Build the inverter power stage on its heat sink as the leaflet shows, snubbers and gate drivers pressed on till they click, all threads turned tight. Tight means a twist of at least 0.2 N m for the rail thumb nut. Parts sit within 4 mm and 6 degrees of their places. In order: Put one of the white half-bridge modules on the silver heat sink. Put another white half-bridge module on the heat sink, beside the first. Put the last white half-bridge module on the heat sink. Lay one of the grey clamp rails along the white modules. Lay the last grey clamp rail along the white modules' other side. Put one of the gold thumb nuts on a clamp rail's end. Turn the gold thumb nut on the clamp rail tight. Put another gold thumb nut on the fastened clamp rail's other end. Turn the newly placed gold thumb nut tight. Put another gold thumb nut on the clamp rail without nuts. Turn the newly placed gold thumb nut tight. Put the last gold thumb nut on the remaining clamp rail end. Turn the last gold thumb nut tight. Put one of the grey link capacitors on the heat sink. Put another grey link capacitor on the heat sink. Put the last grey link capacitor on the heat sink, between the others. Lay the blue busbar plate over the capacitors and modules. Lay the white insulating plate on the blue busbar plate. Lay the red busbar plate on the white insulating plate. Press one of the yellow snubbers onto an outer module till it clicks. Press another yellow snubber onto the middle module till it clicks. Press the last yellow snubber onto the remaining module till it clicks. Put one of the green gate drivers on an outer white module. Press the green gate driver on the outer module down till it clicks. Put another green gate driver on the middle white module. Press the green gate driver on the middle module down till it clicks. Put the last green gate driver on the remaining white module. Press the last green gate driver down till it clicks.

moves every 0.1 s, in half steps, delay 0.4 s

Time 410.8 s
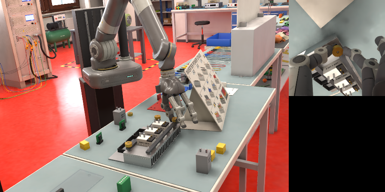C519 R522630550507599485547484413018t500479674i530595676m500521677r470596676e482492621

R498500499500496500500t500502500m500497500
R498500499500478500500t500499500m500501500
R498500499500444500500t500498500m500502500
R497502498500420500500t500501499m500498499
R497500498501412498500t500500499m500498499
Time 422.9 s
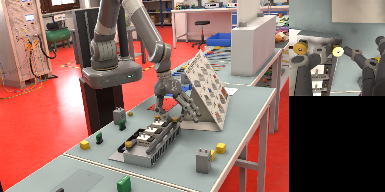C519 R522630549515599495595484473021t500477674i530609669m500522678r470610668e470493611

Ri500492505r500492505
Ri500492504r500492505
Ri500492504r500494503
R499498502500512500500
R501498503500532500500
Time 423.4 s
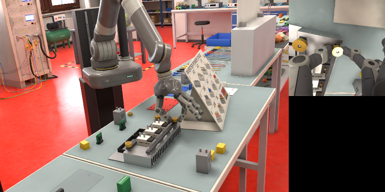C519 R522630550515599495595484474018t500479674i530605671m500521677r470605671e470493611

R501498503500548500500i500498501r500497501
R501498503500554500500
R501498503498554499500
R501498503498554499500
R501498503500554500500
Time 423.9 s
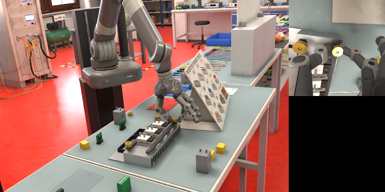C519 R522630550514599493590484460018t500479674i530596676m500521677r470597675e473492613

R501498503500554500500
R502498501498546499500
hold
R500498500500508500500
R500500500500500500500
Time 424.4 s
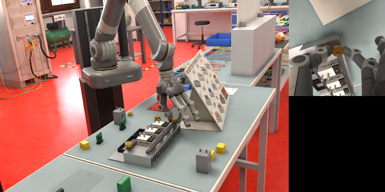C519 R522630550509599487560484421019t500479674i530595676m500521677r470595676e480492619

hold
hold
hold
hold
Rt500526488m500457477
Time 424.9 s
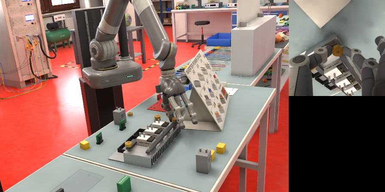C519 R522630550507599486550484415019t500479674i530595676m500521678r470595676e481492620

Rt500512496m500479492
Rt500499500m500500501
Rt500498500m500501500
Rt500497500m500502500
Rt500497500m500502499
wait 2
Ri500507497m500502500r500507497
Rt500498500i500517491r500516491
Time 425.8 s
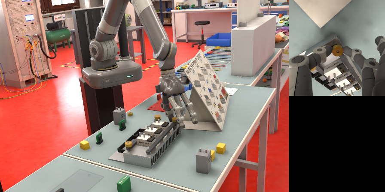C519 R522630550507599485548484414026t500475675i530595676m500525678r470595676e481492621

R500498500t500497501i500519489m500502500r500517490
R500478500t500496501i500516489m500502500r500516489
R499452502i500513490r500513491
R498420503500502500500i500510492r500510493
R496396502500504500500r500507494
R494380506502508501500t500499500i500503497
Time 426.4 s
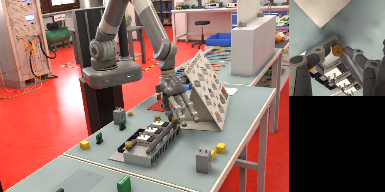C519 R522628550507599485548484414032t500472675i530614666m500528678r470612666e481491622

R492376512502514501500r500502498
R484378523501526503500
R475384537501538506500r500501499
R464418550503554507500
R456464562503570507500
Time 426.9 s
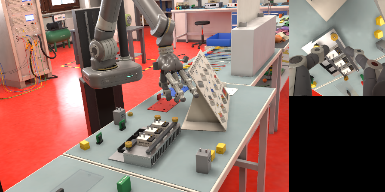C519 R521600552507599485543483411035t500470675i530624658m500528678r470623658e470482634

R450506568504578508500
R447540572506580509500
R443564570508582510500
R442578569509582508500
R442586569512580508500
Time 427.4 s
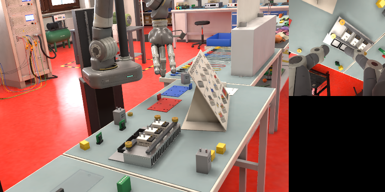C519 R510583566494599486490485402035t500470675i530624657m500528678r470624657e457477648

R441588566513580506500
R439586562516582506500
R435578560518582502500
R435566557520582499500
R437550554522582496500
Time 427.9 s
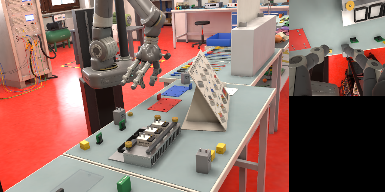C519 R494604586483598505423490437035t500470675i530624657m500528678r470624657e459477647

R444548551522580493500
R453554548519578489500
R466560540514564490500
R480562525509540494500e530522445
R490548515504520498500
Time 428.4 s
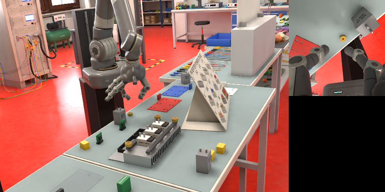C519 R477622603501594533401497511036t500469675i530624657m500528678r470624657e461479639

R497522505500508500500
R499504502
hold
hold
hold
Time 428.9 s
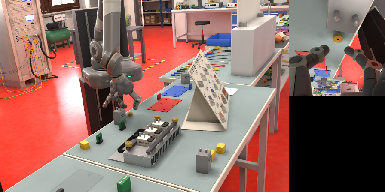C519 R472636609518591537411500545036t500469675i530624657m500528678r470624657e466484627

R497518498500498500500
R495536497500496500500t500502500i500499501m500495499r500499502
R496542495t500499500i500501500m500499500r500501500
R498534499t500500501
R499518502
